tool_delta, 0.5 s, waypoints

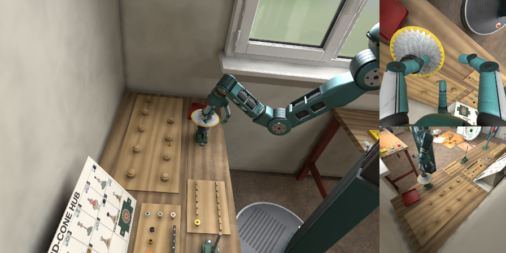R 193 721 896, 0 100 1, 7 1 -100, 70, tips 0 -40 152, 39 23 153, -39 23 152. Base. Camera 914, 7 66 75, 99 -11 0

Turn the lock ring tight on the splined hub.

R464497500500500500504t500494500i499500499m500500500 B500500500
